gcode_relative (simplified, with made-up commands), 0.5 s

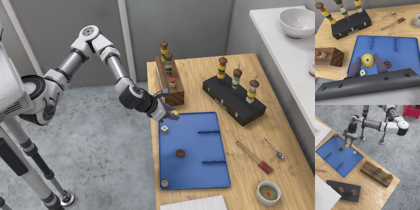R 687 -229 177, 69 -15 -71, -21 -98 0, 37. Base. Camera 277 -837 1044, 33 58 -74, 84 -54 -5

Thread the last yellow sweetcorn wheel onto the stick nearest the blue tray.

G91 G1 X36.6 Y90.7 Z57.0 A0.0 B0.1 C-5.4 S33.3
